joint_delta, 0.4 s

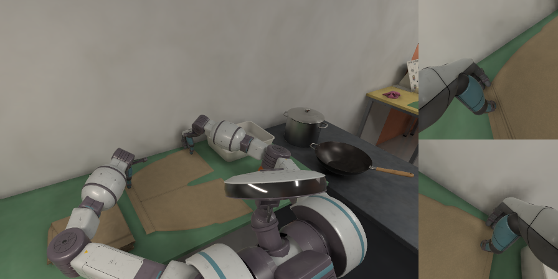R joints 117 28 -72 58 57 -64 31, 1056 -211 29, 1 -1 -100, 100 1 1, 45, tips 21 25 153, 29 91 155, 6 90 155. L joints 114 40 -74 83 55 -69 45, 951 205 22, -1 0 -100, -100 0 1, 45, tips 22 -25 153, 30 -90 154, 6 -90 154. Torso joints 269. Base. Camera -189 421 962, 72 -45 -53, -52 -86 3

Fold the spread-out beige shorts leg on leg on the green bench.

R498498500496499503498501t500499499i500500500m500501500 L499500494497501505501499t499499500i501500501m499499501 B500500500
